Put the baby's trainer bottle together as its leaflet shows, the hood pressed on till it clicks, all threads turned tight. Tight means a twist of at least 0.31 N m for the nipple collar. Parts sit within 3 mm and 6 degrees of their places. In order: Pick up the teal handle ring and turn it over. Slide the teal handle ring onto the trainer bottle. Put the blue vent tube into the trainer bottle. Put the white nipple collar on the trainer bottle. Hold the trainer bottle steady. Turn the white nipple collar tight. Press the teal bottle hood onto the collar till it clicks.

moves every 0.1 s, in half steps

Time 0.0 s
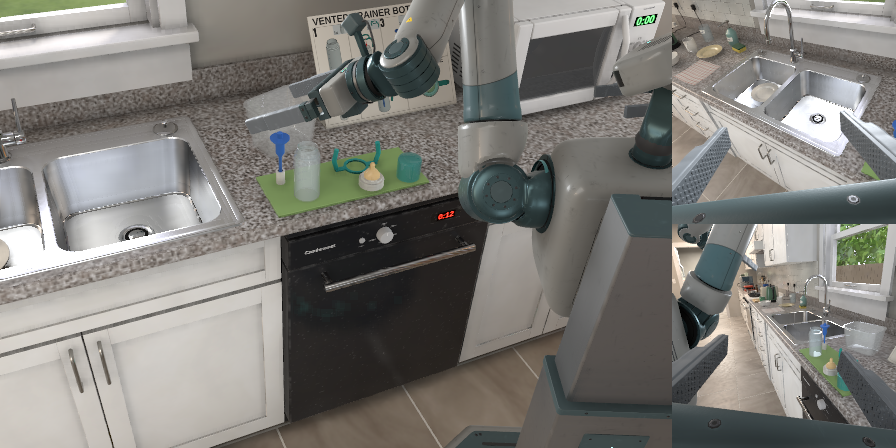C539 R647676566401507491492521598128e744748557 L477650506423550541547500588128e564592551

R500498498 L500500498
B498503504
B494512513
L495500494 B489524526
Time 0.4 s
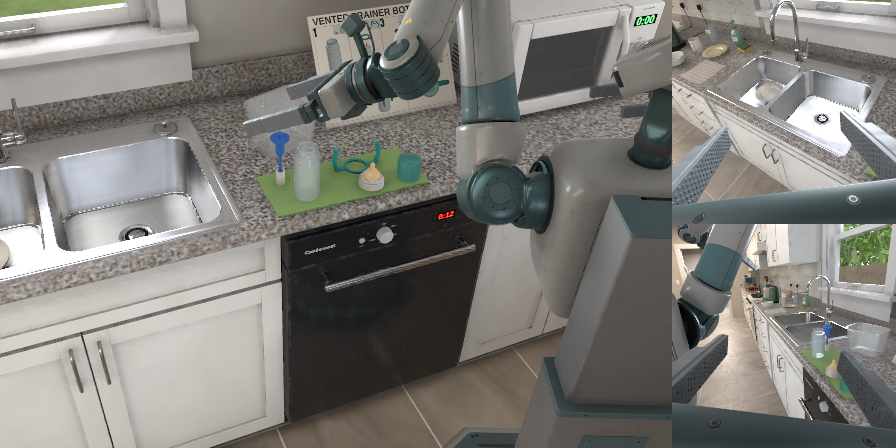C539 R643676566401506488490521597128e741748557 L475649501422549538544501590128e560592549

B483535539
B477545549
B473552557
B471555562
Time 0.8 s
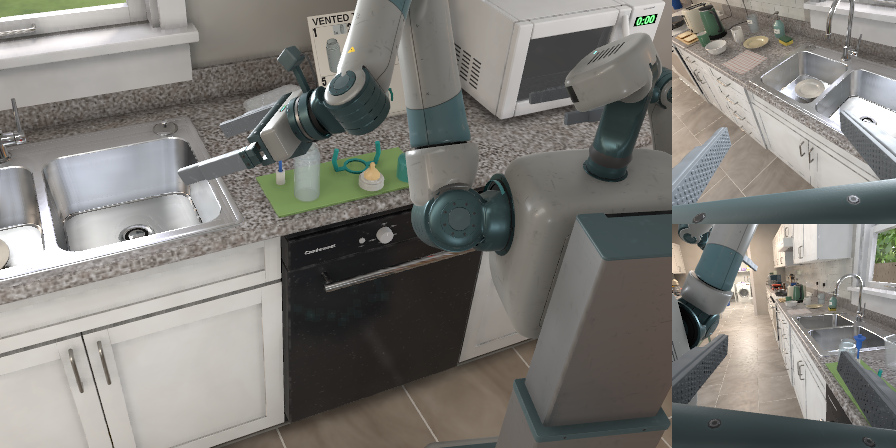C539 R607676556404507473475521595128e710748563 L450651466417550526530500595128e532592528

B470556564
B471555562
B473551558
B477545552
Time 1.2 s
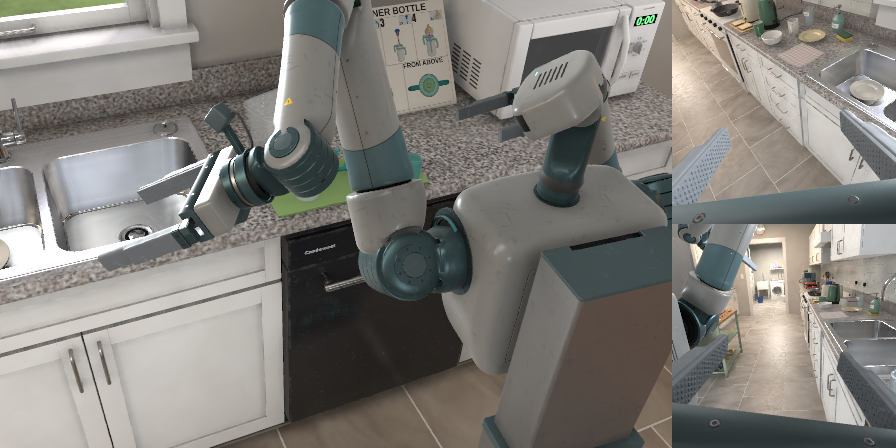C539 R570676537410507456458521589128e669748563 L431651421414550511513500599128e501592497

B481536542
B487526529
B493514516
hold
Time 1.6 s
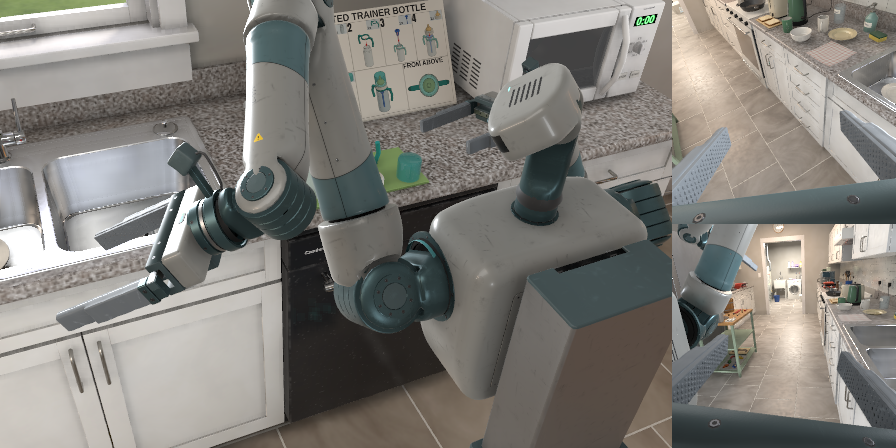C539 R555675528414507450452521585128e649748560 L426651401414550505506500600128e488592480

hold
hold
hold
hold
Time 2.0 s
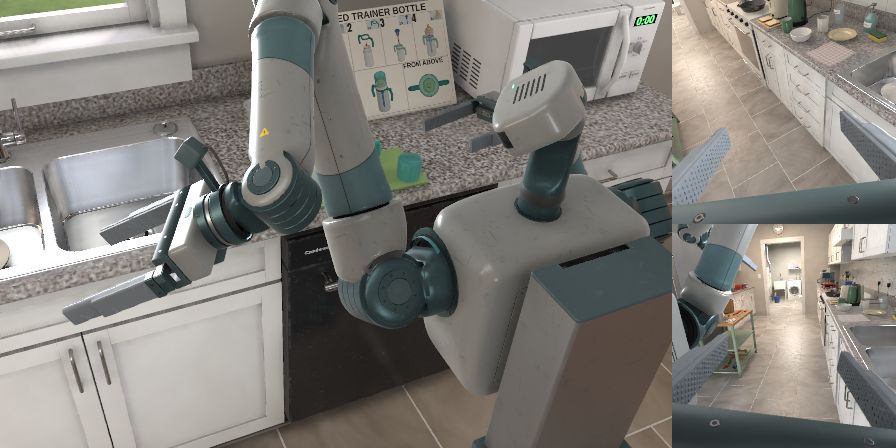C539 R556676529414507450452521585128e649748560 L427650403413550505505500600128e487592479

hold
hold
hold
hold
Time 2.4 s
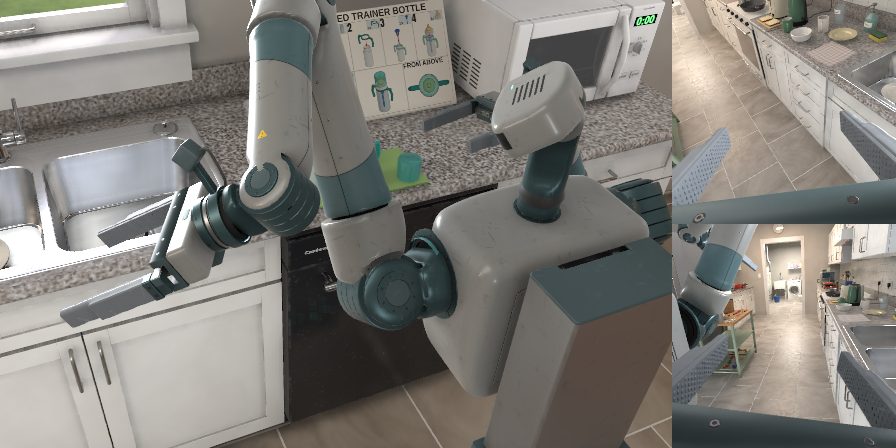C539 R556676529414507450452521585128e648748560 L427650402413550505505500600128e487592479

hold
L502502496
L502502496500500498500
L504504496500500496500
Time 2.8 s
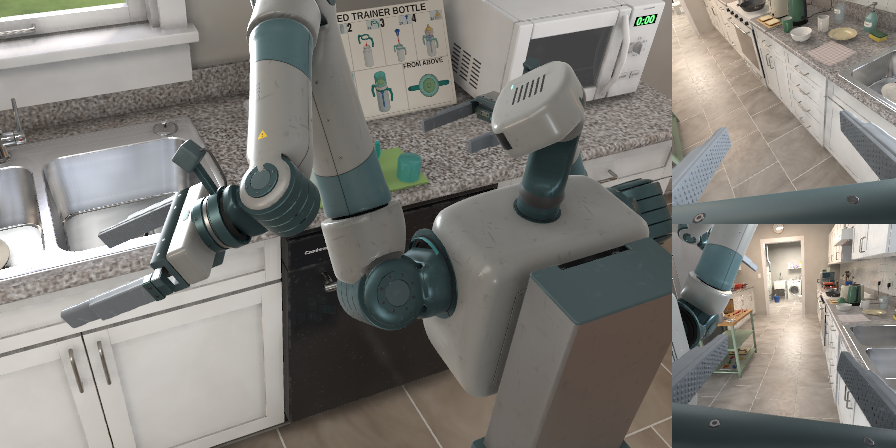C539 R556676529414507450452521585128e649748560 L427650402414550505505500600128e487592479

L506506497497500494500e485512512
L508510497497498492500e479516514
L508512497497498490500e476520517
L510514495497498488500e476520517
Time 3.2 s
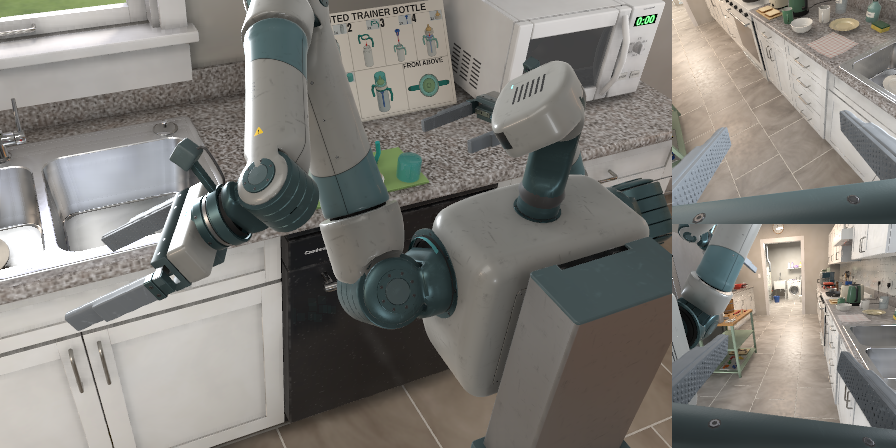C539 R556676529414507450452521585128e649748560 L428652402416554503505502600128e485594481

L512514495497498488500e474522517
L514516495497498486500e470524517
L516518494496498484500e466528520
L518520494494496482500e464532522
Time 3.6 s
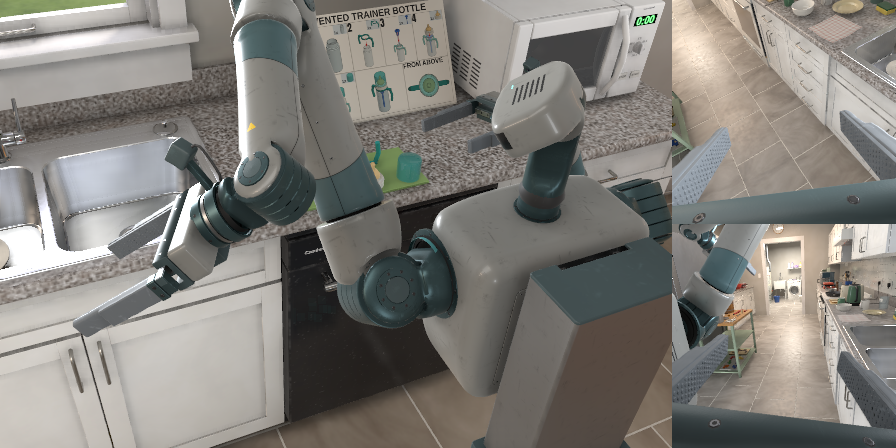C539 R556676529414507450452521585128e649748560 L430655402420560501504503600128e480597483

L519520494494496481500e460536524
L523520494494494479500e458538524
L525522493496494478500e454542523
L529522493494492477500e452546523
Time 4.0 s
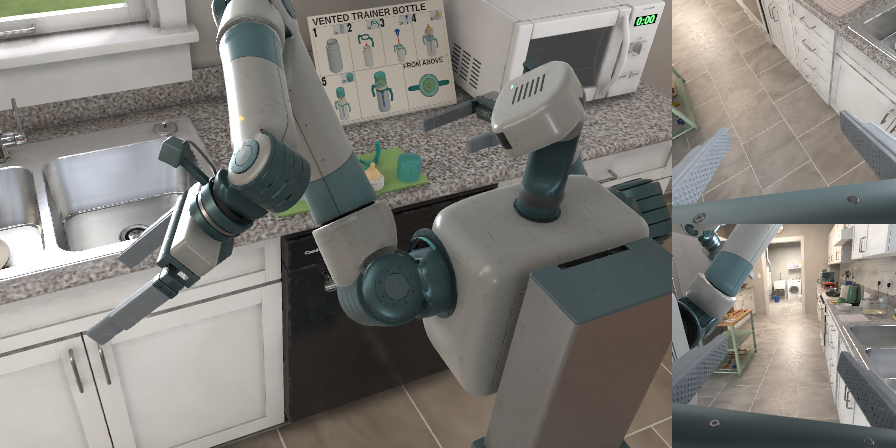C539 R556676529414507450452521585128e649748560 L434658401428569496501506600128e474602486

L533522493493492475500e450550523
L535520492493490473500e448554523
L539518492493488473500e446558522
L543518492493486471500e444562522
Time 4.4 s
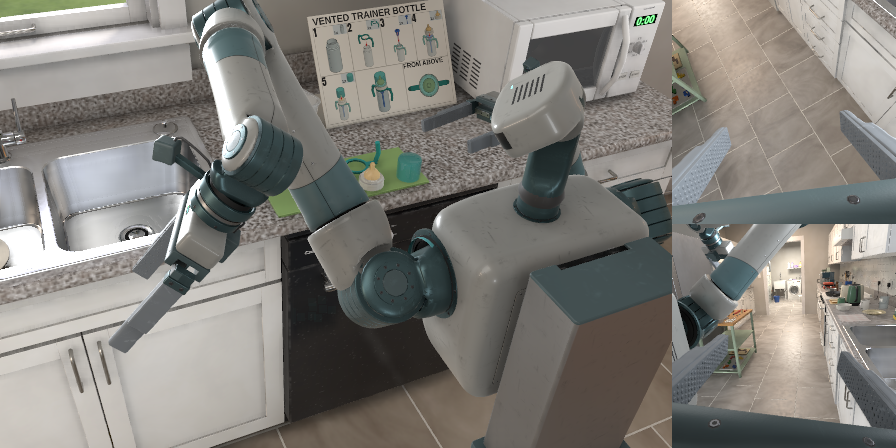C539 R556676529414507450452521585128e649748560 L439662400439579490497511599128e465610489

L548516493493484469500e442568520
L552514493493480469500e442572518
L556510494493478469500e439576516
L558506498493476467500e439580512
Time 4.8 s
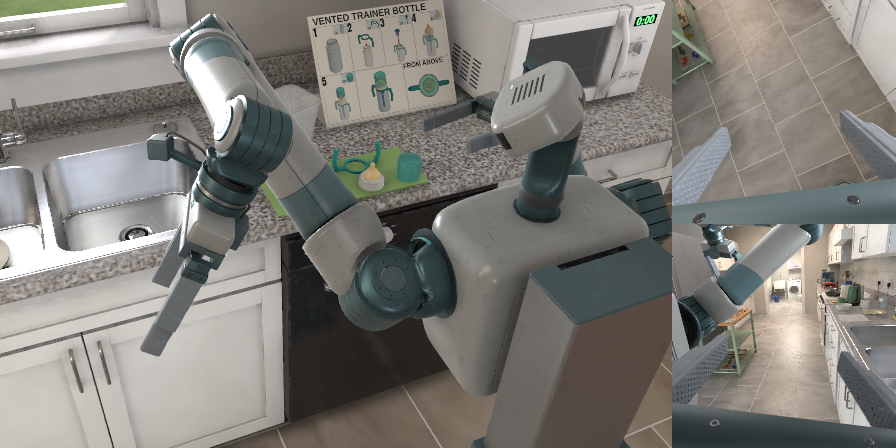C539 R556676529414507450452521585128e649748560 L447664400455587480488516598128e456621491

L562502502493474467500e437584508
L565498504491470467500e438588506
L567494509491466467500e440590502
L570490513489464469500e441594498
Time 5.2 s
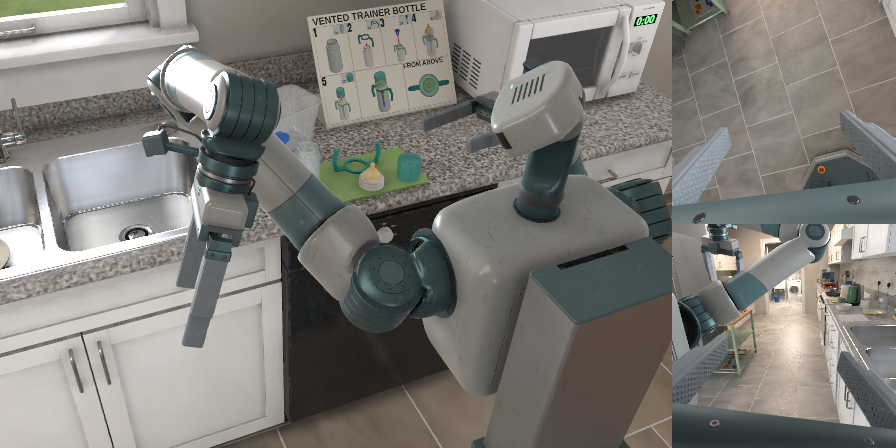C539 R556676529414507450452521585128e649748560 L458664401476592470476524594128e446633492

L570486521489460469500e441598492
L571484527487456471500e442600486
L570480535487452471500e444602482
L569478545485450473500e445604475
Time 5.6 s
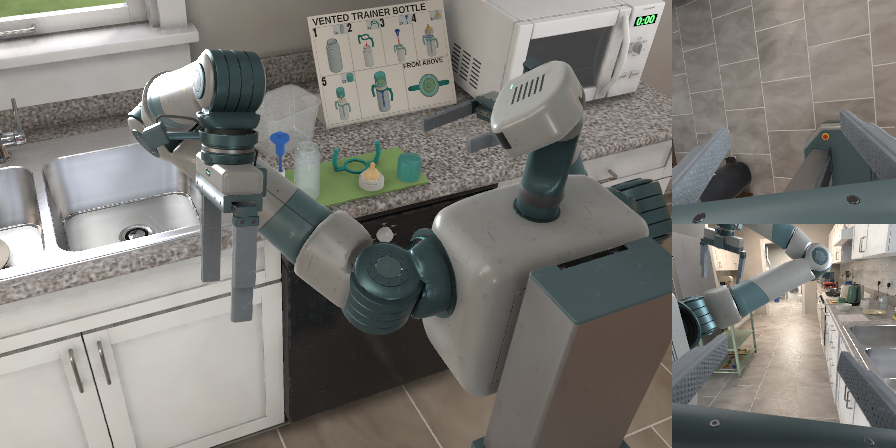C539 R556676529414507450452521585128e649748560 L469661406499591460459537583128e437649490

L570476555485444473500e446604467
L571476567483438476500e448606463
L575474581479430476500e451604453
L578474595477424476500e454600446
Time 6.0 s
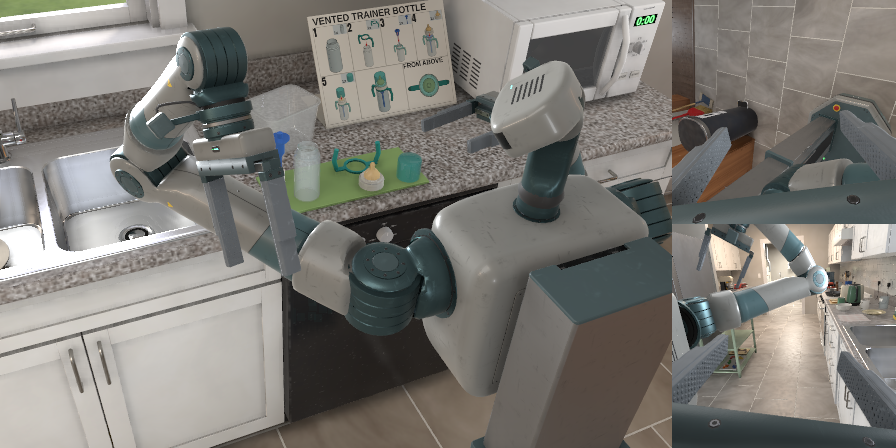C539 R556676529414507450452521585128e649748560 L480657417526585455440551561128e429665484

L577472609478418478500e458588440
L577472621478416478500e464576439
L574472631480414480500e468564443
L568472640482414480500e475550448
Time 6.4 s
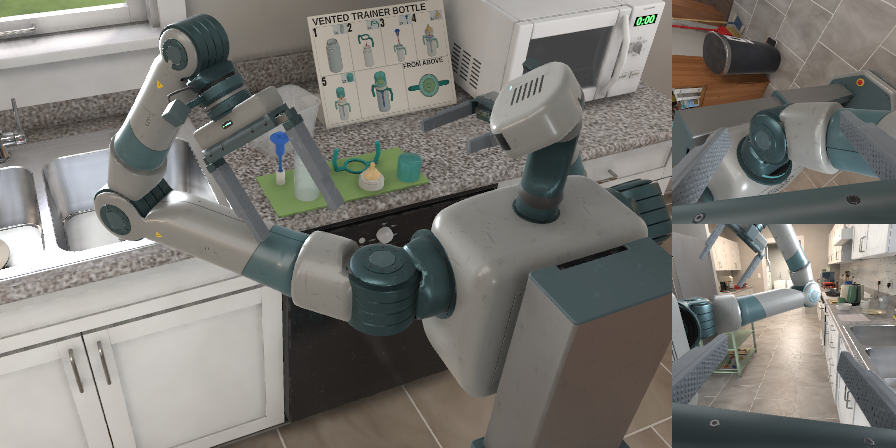C539 R556676529414507450452521585128e649748561 L492653436555575463427565522128e423678475

L559470649484412478500e479540450
L548470658486412477500e481532450
L535468667486412477500
L520468675488410477500
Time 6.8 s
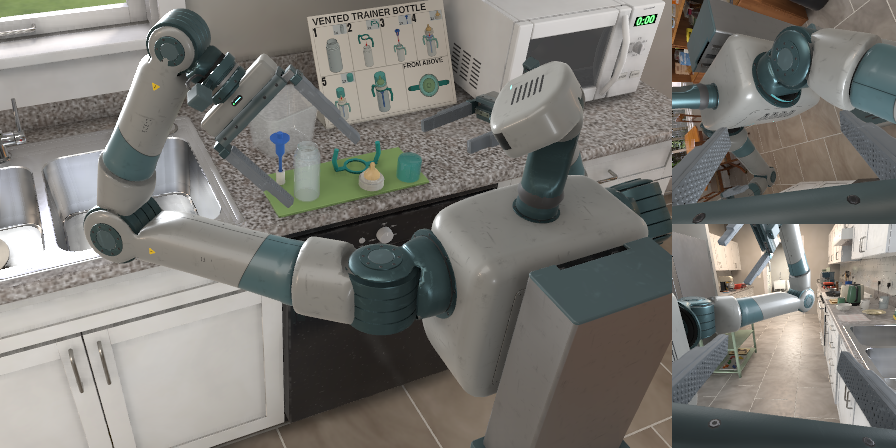C539 R556676529414507450452521585128e649748560 L499648462575565487434573481128e419683468

L503470685485408475500
L485474694483402474500e482522440
L464476705479396468500e480518426
L443480711472388459500e478518406
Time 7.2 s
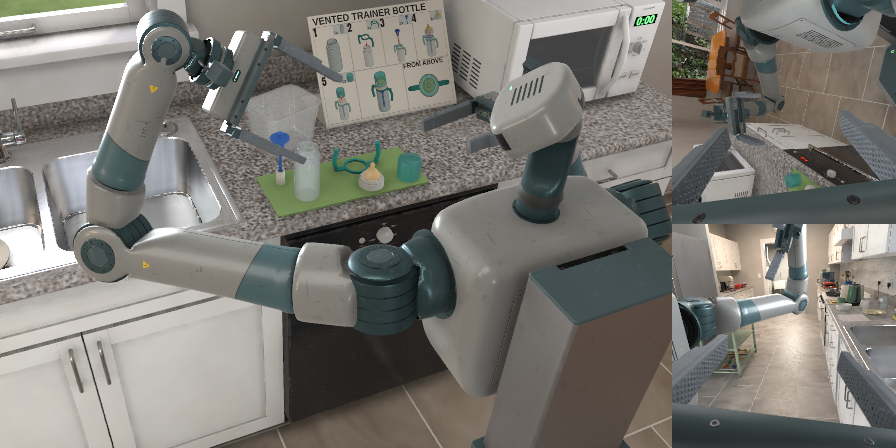C539 R556676529414507450452521585128e648748561 L496645493581553523466576445128e417686459

L429484696465390449500e479516390
L425490668464398439500e481512375
L427494636465410435500e485508367
L428498608467422431500e491504368
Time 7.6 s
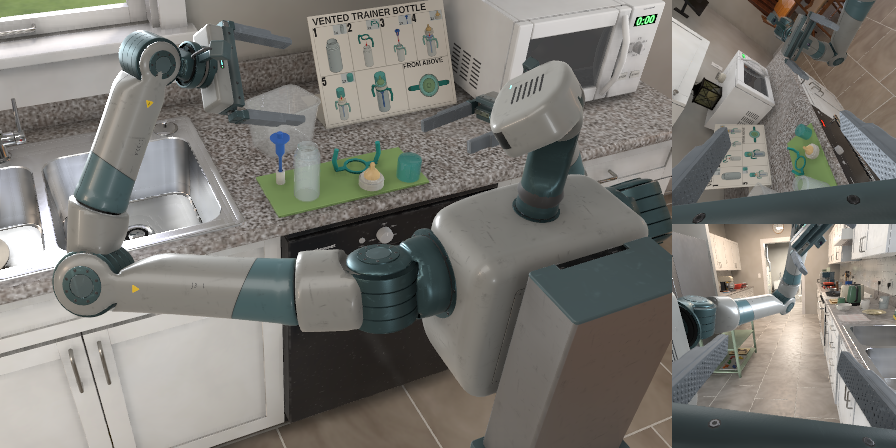C539 R556676528414507450452521585128e649748560 L485644520574537556525562426128e414688441

L429498590471430429500e497492372
L425500574472436426500e503484371
L418504565476440426500e508480377
L407508554480442426500e514476378
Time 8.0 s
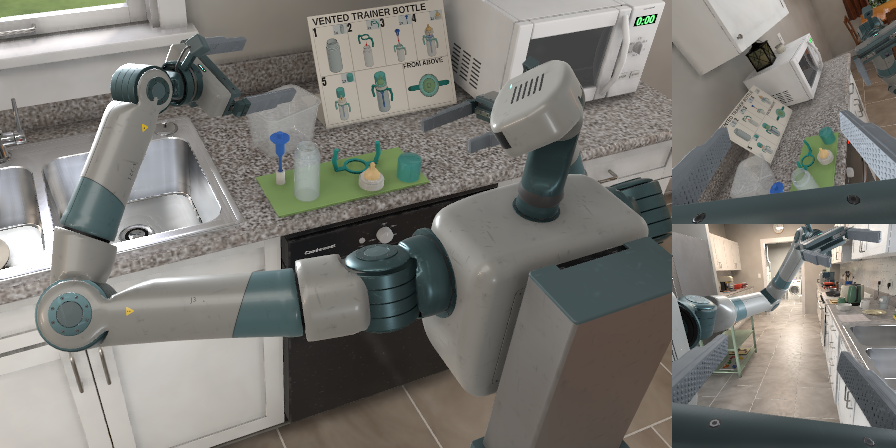C539 R556676528414507450452521585128e649748560 L472645532562520576570531435128e414686421

L394512545485442427500e518470382
L379514532489440431500e524462381
L363516518496440436500
L358514502501442450500
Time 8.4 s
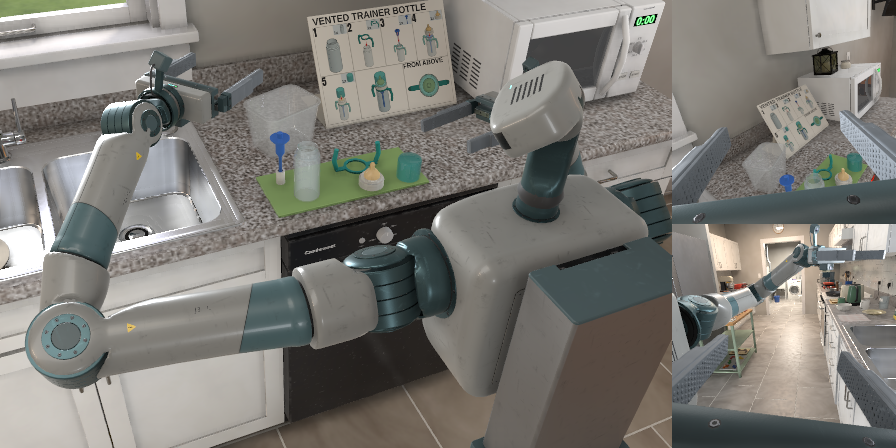C539 R556676529414507450452521585128e649748560 L452648538539506592592496461128e417681402

L366508491505448469500
L390500485507456489500e533438428
L416492486509466507500e527438449
L440486488506474519500
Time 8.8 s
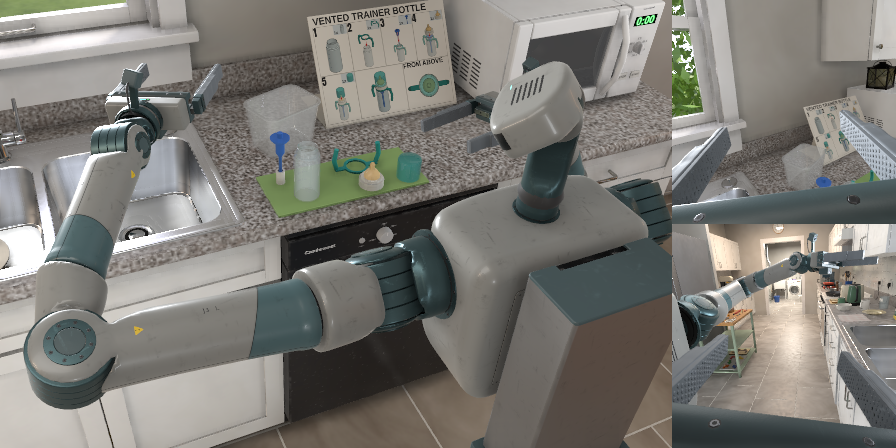C539 R556676528414507450452521585128e649748560 L434648536517500599598491483128e423672388

L457480492505480528500
L470476497503484534500e517438486
L478474502504486536500e516436494
L489474507502490536500e514434503
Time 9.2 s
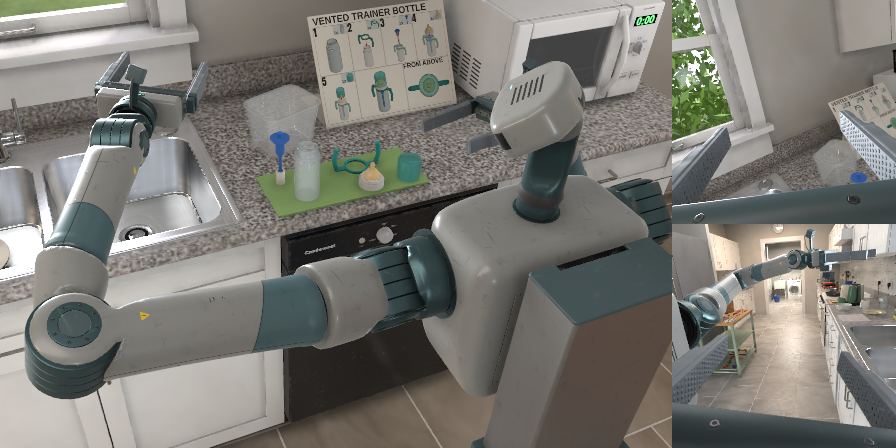C539 R556676528414507450452521585128e649748560 L428645536507501600599509493128e425662385

L499474512502494536500e511438509
L508474517502496536500e510438515
L516476522502498538500
L525476528502502536500
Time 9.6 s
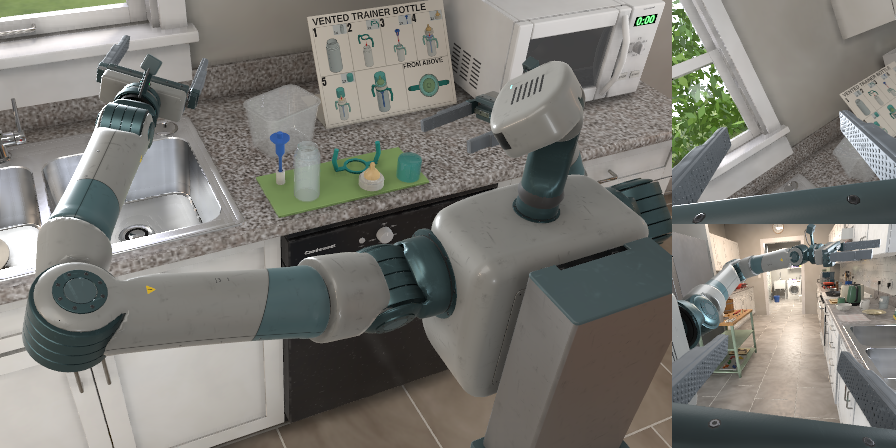C539 R556676528414507450452521585128e649748560 L429641539505501600596529495128e428652387

L535478533502504536500
L542482538500506536500e502450540
L548486541499510534500e503448546
L557490545501512534500e495464551
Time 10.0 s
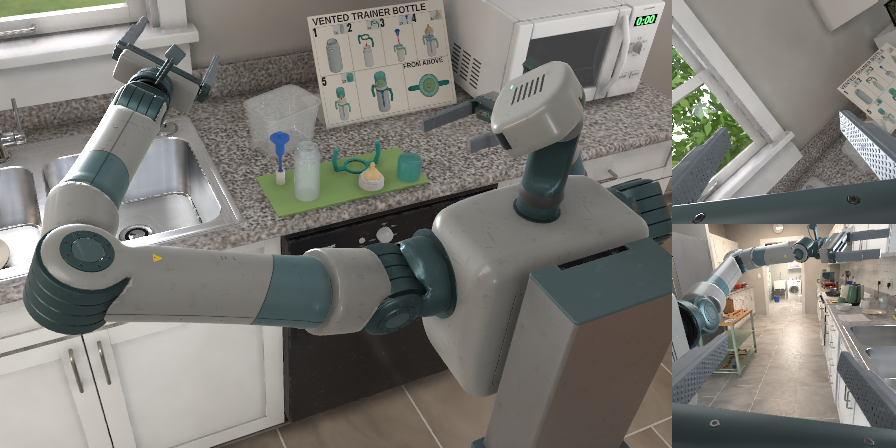C539 R556676529414507450452521585128e649748560 L435639545508503600588547491128e429642392

L561492546501514532500e499456554
L571496549501516532500e500456560
L577500550501518530500e500458562
L581506550501520528500e499464566
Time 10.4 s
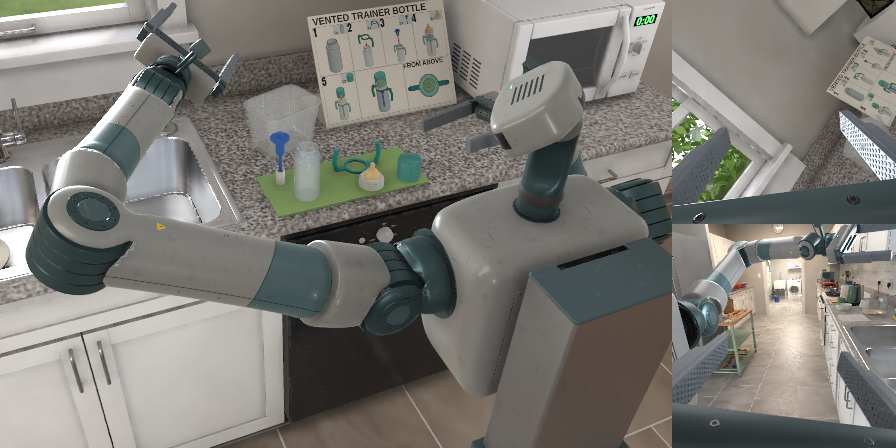C539 R556676529414507450452521585128e649748560 L445638554516504599577562485128e429635401

L585512550501522526500e499466568
L589516547501522526500e501466570
L593520545500524524500e501468572
L593522543500524522500e499474574
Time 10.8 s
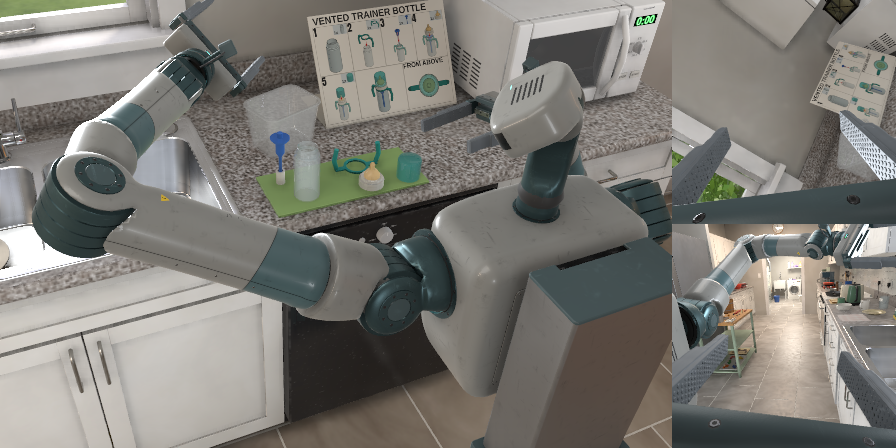C539 R556676529414507450452521585128e649748560 L459641562527507596565572476128e429630411

L595524541502526520500e500478576
L592526539502526520500e500484576
L592528537504526520500e500488576
L586528534504526518500e500492576
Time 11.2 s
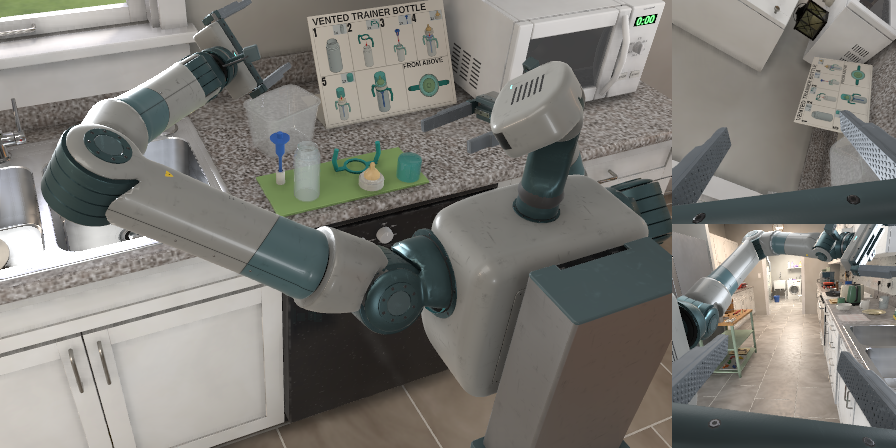C539 R556676529414507450452521585128e649748560 L473646568539510591553579469128e428628423

L582528532506526518500e499496574
L571526531510526517500e497502573
L563524530512524519500e497508571
L553524527514524519500e497512567
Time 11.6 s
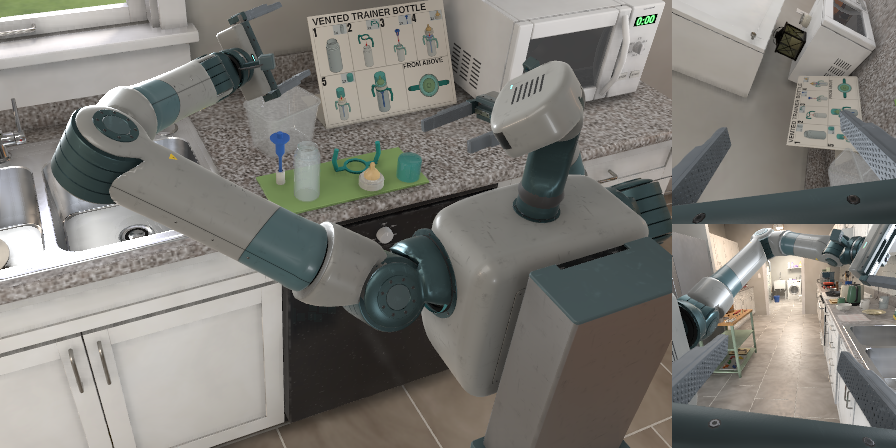C539 R556676529414507450452521585128e649748560 L484650574551510586540585466128e428628434

L541522526518524520500
L529522525520524520500
L519524524522522522500
L508526523525520524500
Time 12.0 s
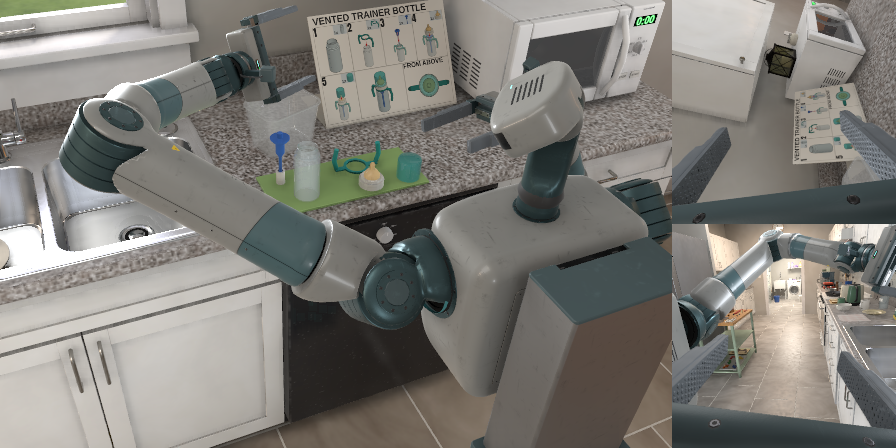C539 R556676529414507450452521585128e649748561 L488654578560508580525593472128e427630443

L500526522526520523500
L492528519529518525500
L488530517529518525500
L481534514529518525500
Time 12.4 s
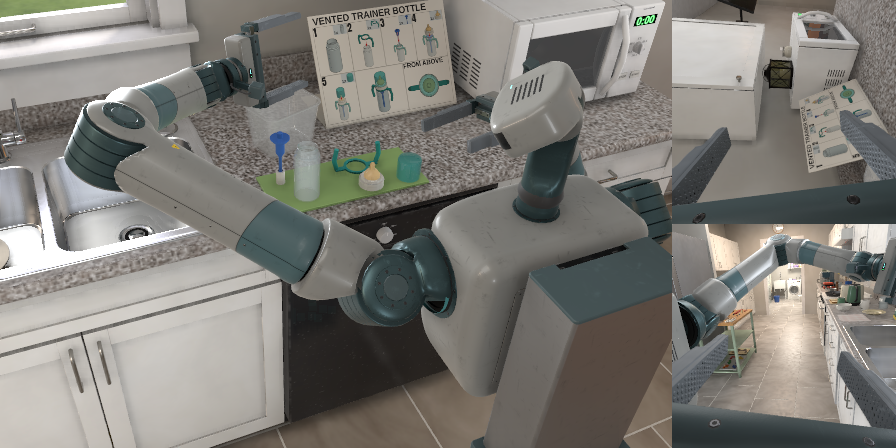C539 R556676529414507450452521585128e649748561 L487659582567505574509598485128e426634450

L479536510526516523500
L477536506525516524500
L476536504524514522500
L476536500522514522500
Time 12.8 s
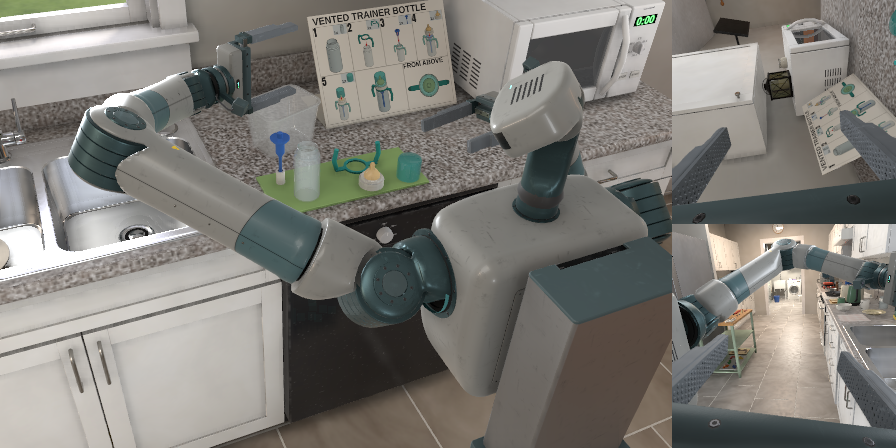C539 R556676529414507450452521585128e649748561 L483665583573504568496600499128e425639455

L478538498520512520500
L480534498518510518500
L483534496518510516500
L483530496516510515500
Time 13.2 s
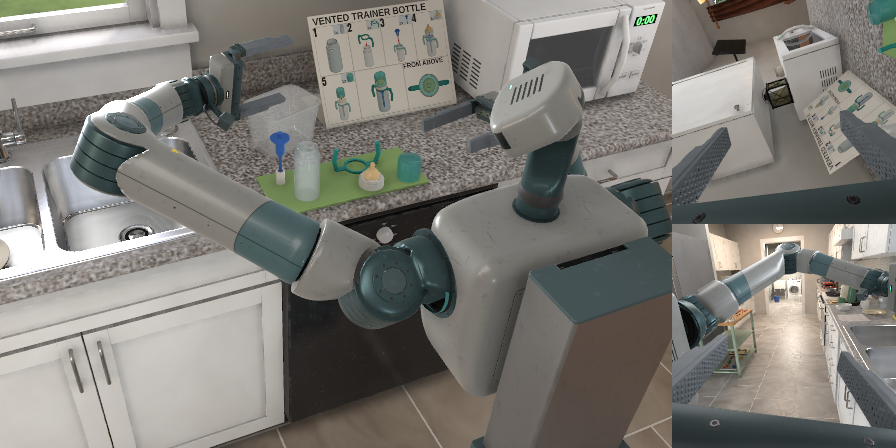C539 R556676529414507450452521585128e649748561 L479671583577505564486599510128e424643458

L485528495513508513500
L487524495511508511500
L491520495509506509500
L493516495507506509500
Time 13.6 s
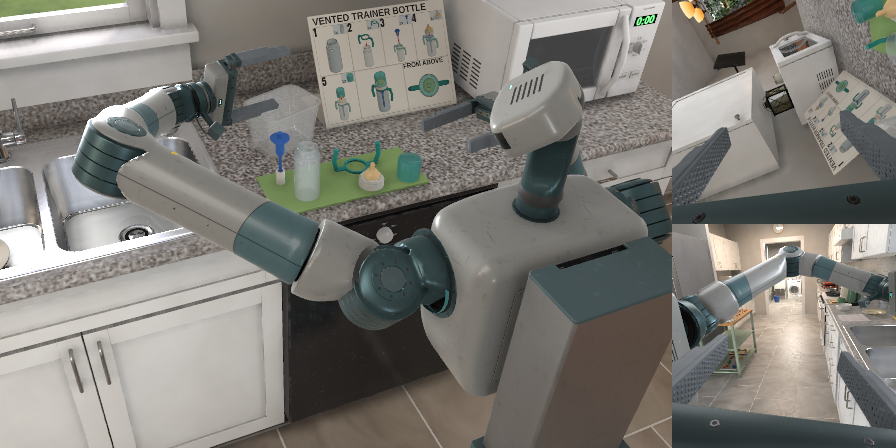C539 R556676529414507450452521585128e649748560 L477675583579505561481597517128e424645460

L495514494505504508500
L496510496505504506500
hold
hold
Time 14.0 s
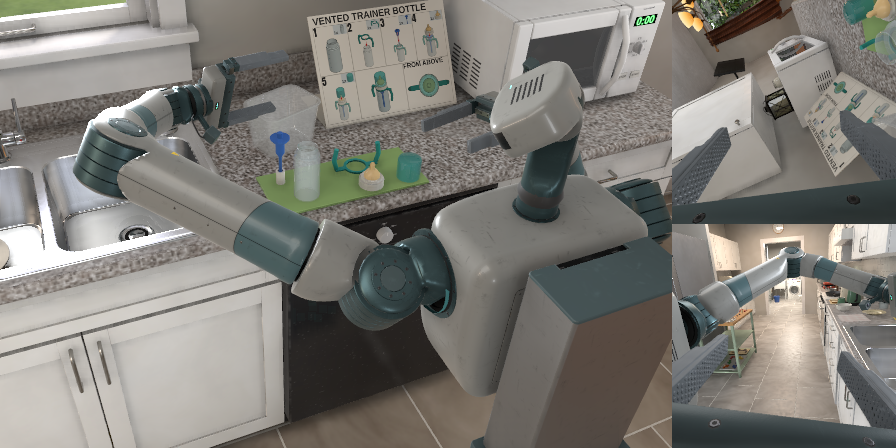C539 R556676529414507450452521585128e649748560 L476677582580506559478596519128e424646461

hold
hold
hold
hold
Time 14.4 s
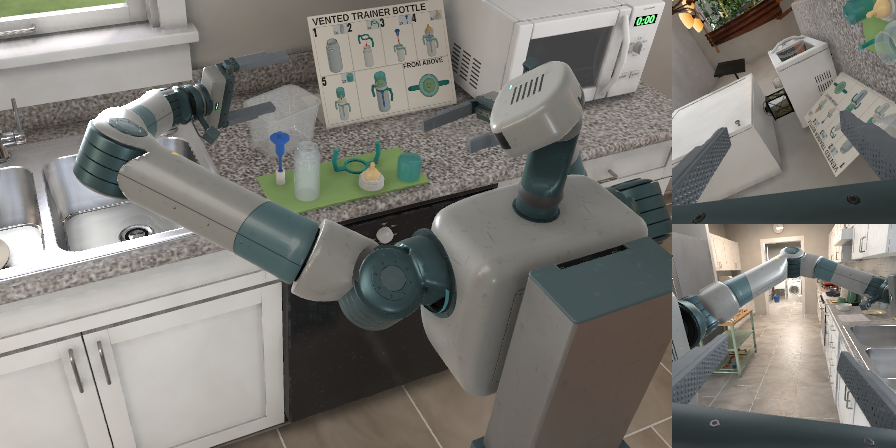C539 R556676529414507450452521585128e649748560 L476677582580506559478596519128e424646461

L504496496
hold
hold
hold
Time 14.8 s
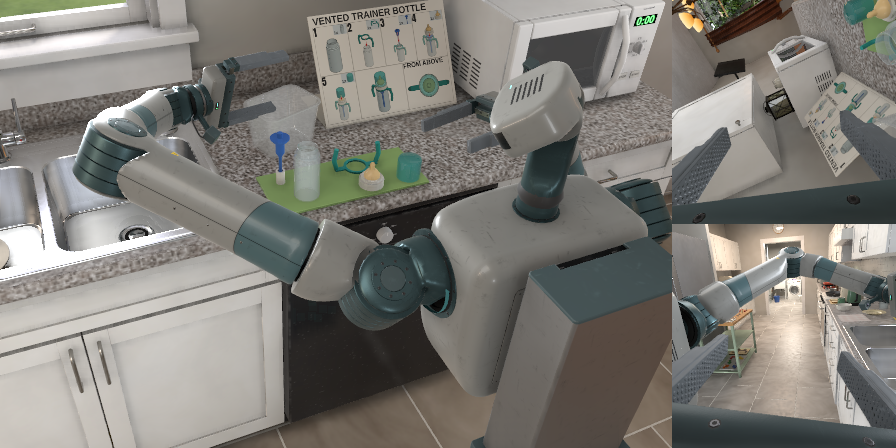C539 R556676529414507450452521585128e649748560 L476677582580506559478596519128e424646460

hold
R499508514502504496500
R495520533503510492476
R487544568509522485500
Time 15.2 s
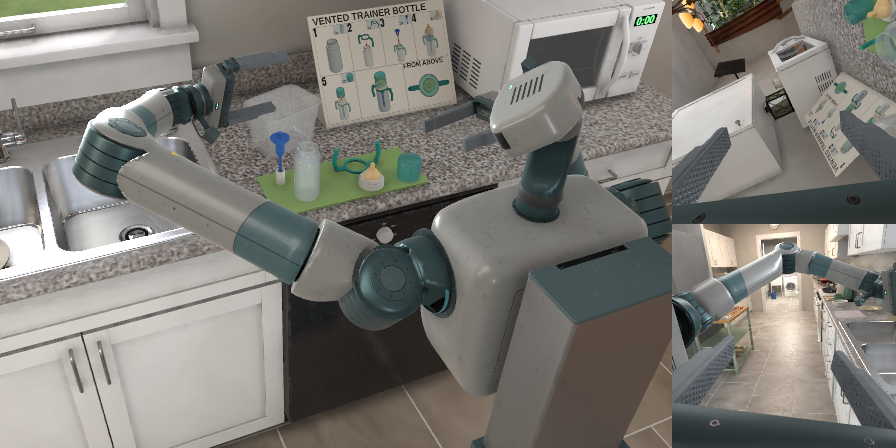C539 R555678532413510452455521587104e650748561 L476677582580506559478596519128e424646460

R480564601512532479471
R475582627513540473500
R474592645515546468479
R475598651517548466500e531480505
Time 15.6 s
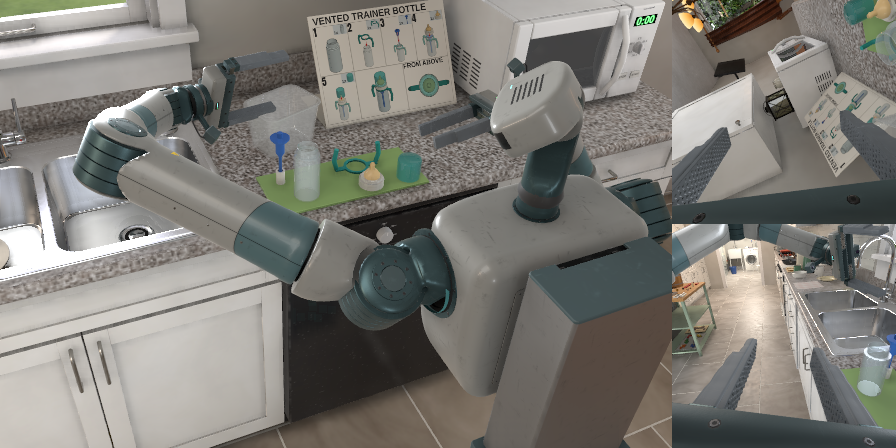C539 R551690552407526473477520595063e657745561 L476677582580506559478596519128e424646460

R475600655516550464483
R475600653517552466500
R477600651519552466500
R481600649519552466500
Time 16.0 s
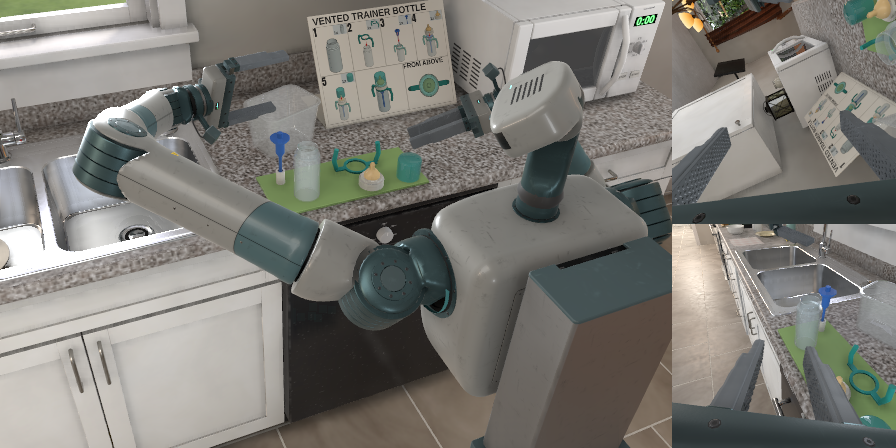C539 R547707576410544501507512599046e659743562 L476677582580506559478596519128e424646460

R483598646519552466500
R484598644519554468500
R486596642519554470500e452508507
R487590634519552470500
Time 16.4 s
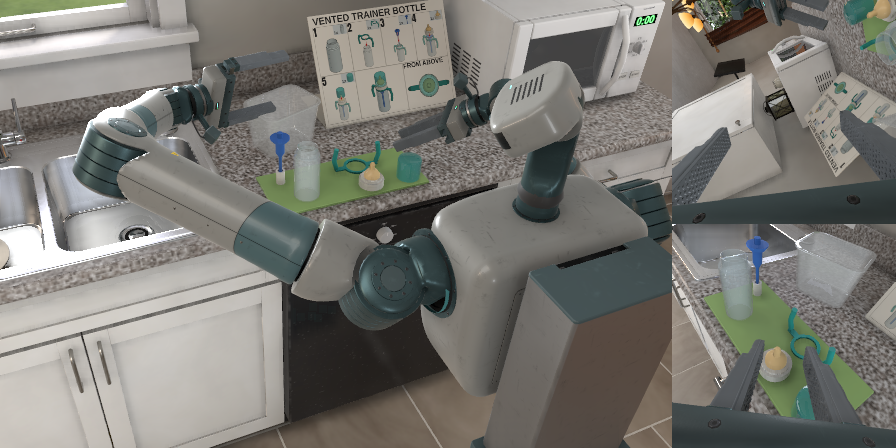C539 R544723600424558529535499594046e656742563 L476677582580506559478596519128e424646460

R490582622517548472500
R494564595514538478500
R497544569511528485500
R500524538507518491500
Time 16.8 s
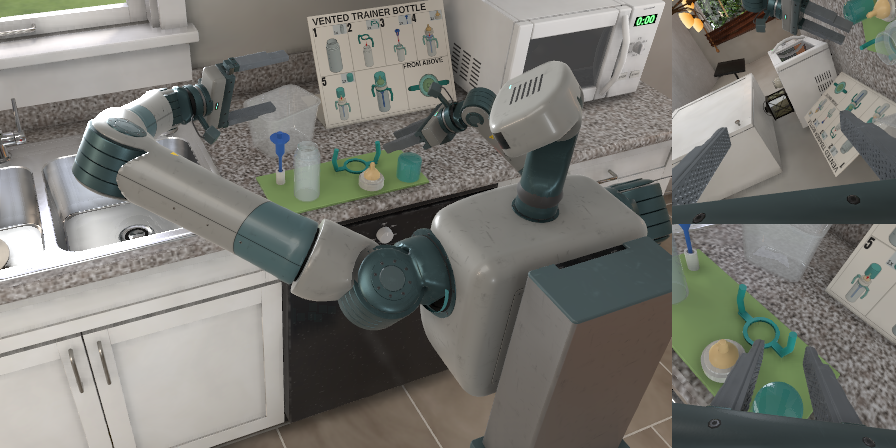C539 R543734615439563547552488584046e648743564 L476677582580506559478596519128e424646460

hold
hold
hold
hold
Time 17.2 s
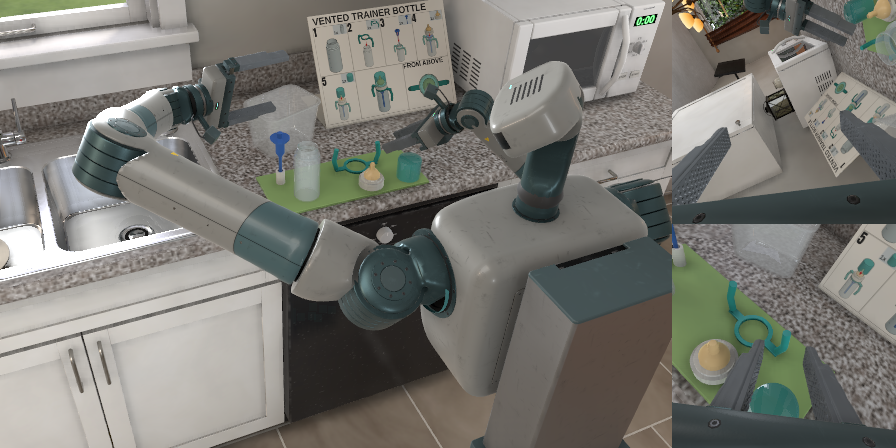C539 R543735616441563550555486583046e647744564 L476677582580506559478596519128e424646460

hold
L504498498
R502496498
hold
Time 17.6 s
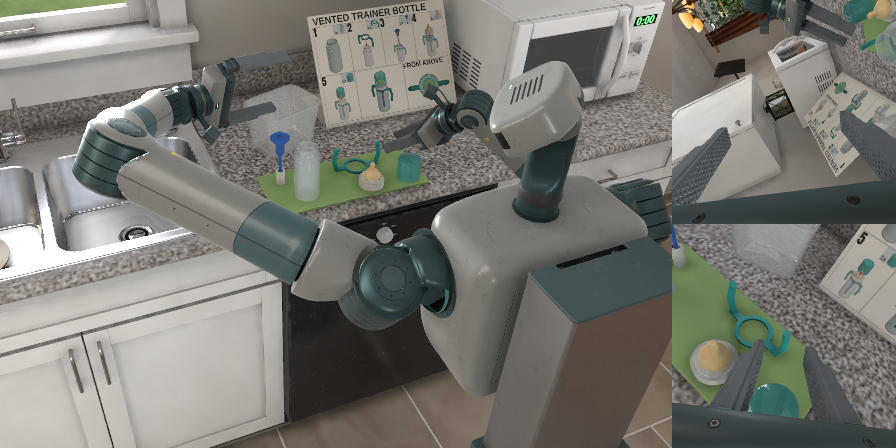C539 R542734616441563550555486583046e647744564 L476677582580506559478596519128e424646460

hold
hold
R502498496
R499498494 L499498492500498500500 B501500499
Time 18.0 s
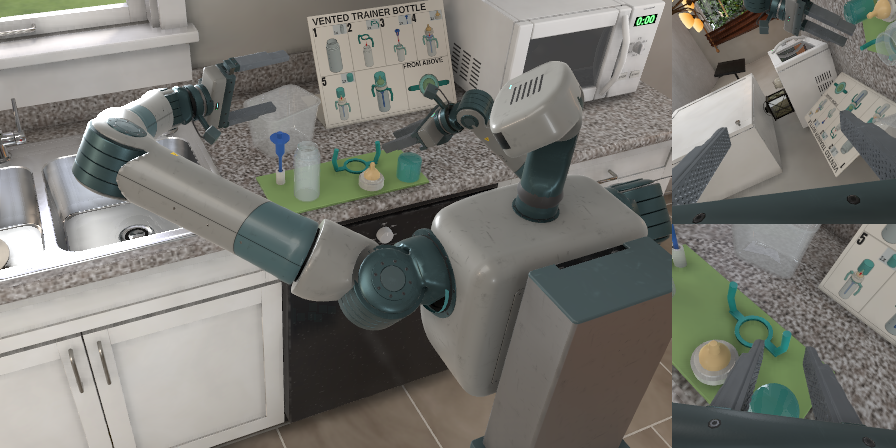C539 R543734616441563550555486583046e647743564 L476677582580506559478596519128e423646460

R495498488500498500500 L496498484 B504500496
R490498483500496500500 L493498475500496500500 B506501493
R484500478 L491498467500496500500 B509501491
R479498468500494500500 L486498457500494500500 B511501489
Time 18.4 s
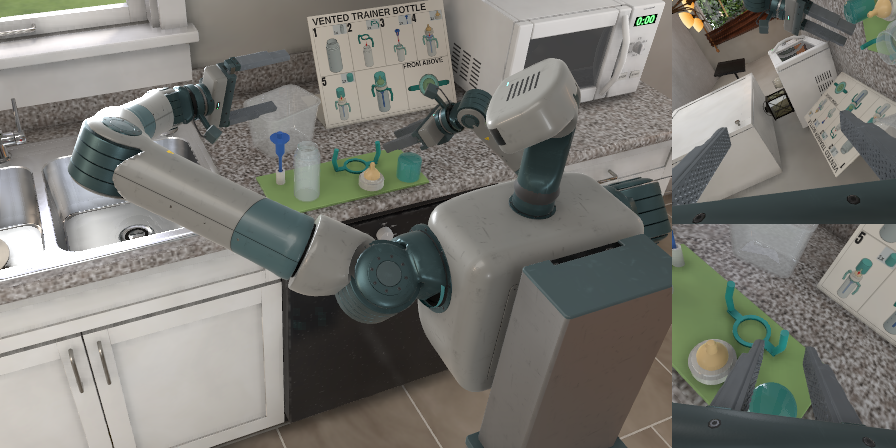C539 R543734617441563550555486582046e647744565 L477677583580506559478596519128e422646461

R474498462500494500500 L483496447500494500500 B513500487
R474498458500492500500 L482498440500494500500 B514500485
R471498453500492500500 L481498436500492500500 B515501484
R469498451500492500500 L481498432500492502500 B515501483
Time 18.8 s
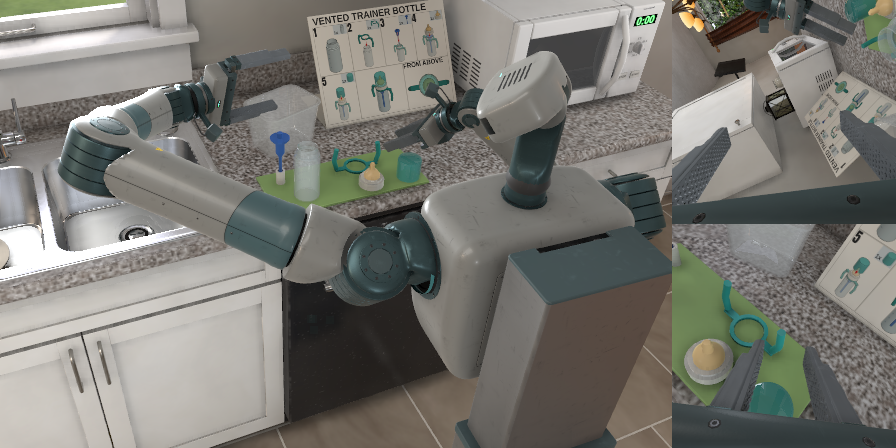C539 R544734618441563551555486582046e647745568 L477677584580506559478596519128e417647462

R467498449500492500500 L479498430500492500500 B515501483
R469498451500492500500 L479496432500494500500 B515501484
R471498455500492500500 L481498436500494500500 B514501485
R471498457500492500500 L482498442500494500500 B513500486
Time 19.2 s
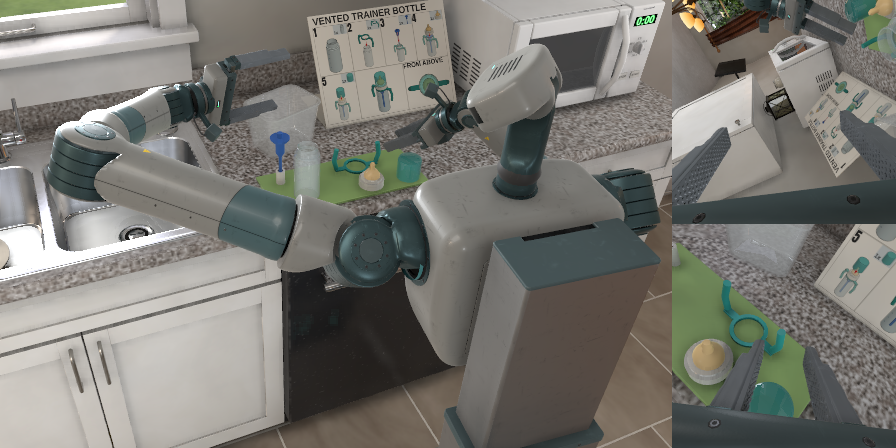C539 R544734618442563551556486582046e647746570 L477677584581506559479596519128e413649462

R476498462500492500500 L486498445500494502500 B511500488
R481498468 L489496455 B509501490
R485498473500494500500 L492498463500496500500 B507501493
R490498479 L493498475 B504500495
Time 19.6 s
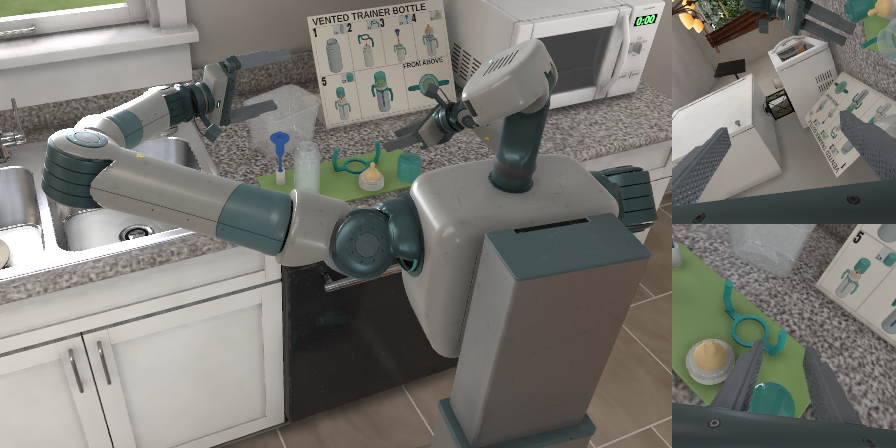C539 R543734617441563550555485582046e646746572 L477677583580506559478596519128e410652461

R495498488 L498498484
L503496492
hold
hold
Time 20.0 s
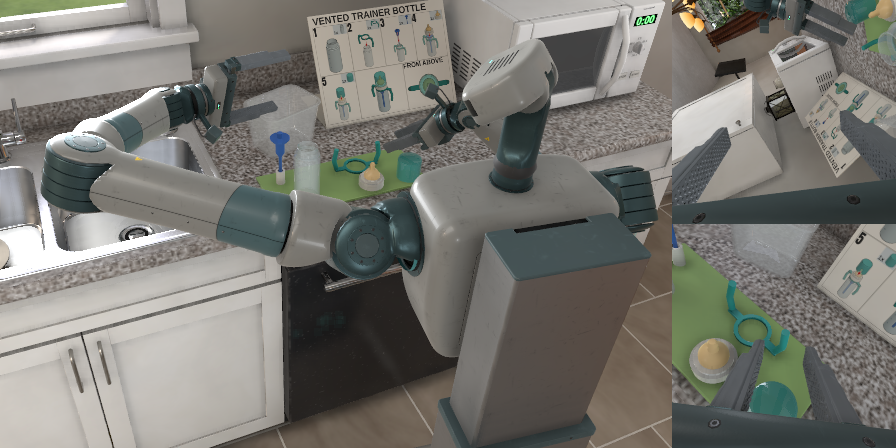C539 R543734616441563550555485582046e646747572 L477677582580506559479596519128e410653460

hold
hold
hold
hold
